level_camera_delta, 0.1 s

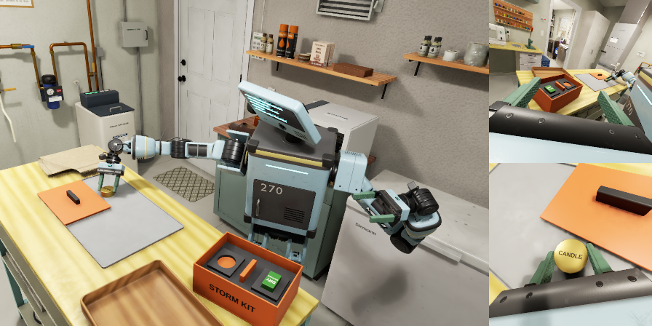R -564 880 1349, -3 75 -67, -100 0 4, 59. L 442 586 905, -98 8 -16, -16 -4 99, 110. Base. Camera 1890, 4 45 89, 100 -9 0

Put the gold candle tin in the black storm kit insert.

R499486499500500500494
